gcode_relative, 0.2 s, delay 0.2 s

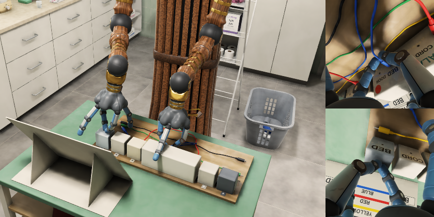R 636 -163 956, 16 -13 -98, 63 77 0, 0, tips 0 -7 179, 115 0 176, 0 7 178, -116 0 177. L 605 105 908, 20 -3 -98, 16 99 0, 3, tips 0 9 179, 149 0 154, 0 -14 180, -144 1 159. Camera 1743 361 1854, -81 -21 -55, -28 96 5

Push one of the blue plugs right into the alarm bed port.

T2 G91 G1 X0.0 Y0.0 Z0.0 A0.0 B0.0 C0.0 S0.0
T2 M100 (thumb) 0.0 -1.0 -0.9
T2 M100 (middle) 1.0 1.4 -0.2
T2 M100 (ring) -0.1 -1.3 -0.1
